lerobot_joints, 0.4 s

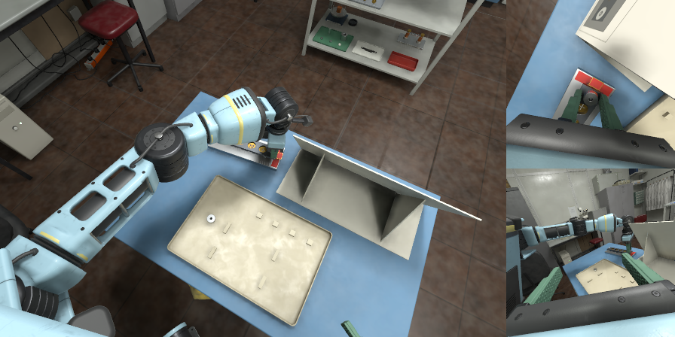R joints 67 42 -34 125 111 -46 142, 422 -40 289, 2 100 -7, 100 -2 -4, 110. L joints 111 33 -87 38 -94 82 -33, 671 412 58, 0 0 -100, -61 -79 0, 33. Torso joints 347. Base. Camera 364 67 783, 26 39 -88, 84 -54 1
{"right_j1.pos": 66.9, "right_j2.pos": 41.6, "right_j3.pos": -33.8, "right_j4.pos": 125.1, "right_j5.pos": 111.3, "right_j6.pos": -46.0, "right_j7.pos": 142.2, "right_grip.pos": 100, "left_j1.pos": 111.4, "left_j2.pos": 33.0, "left_j3.pos": -86.7, "left_j4.pos": 37.9, "left_j5.pos": -93.6, "left_j6.pos": 82.2, "left_j7.pos": -32.7, "left_grip.pos": 30, "t1.pos": 347.1, "forward.pos": 0.0, "left.pos": 0.0, "turn_left.pos": 0.0}

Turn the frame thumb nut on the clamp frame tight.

{"right_j1.pos": 66.9, "right_j2.pos": 41.6, "right_j3.pos": -33.8, "right_j4.pos": 125.1, "right_j5.pos": 111.3, "right_j6.pos": -46.0, "right_j7.pos": 142.2, "right_grip.pos": 100, "left_j1.pos": 111.2, "left_j2.pos": 32.9, "left_j3.pos": -86.2, "left_j4.pos": 37.8, "left_j5.pos": -93.9, "left_j6.pos": 82.4, "left_j7.pos": -6.6, "left_grip.pos": 30, "t1.pos": 347.1, "forward.pos": 0.1, "left.pos": 0.0, "turn_left.pos": 0.0}
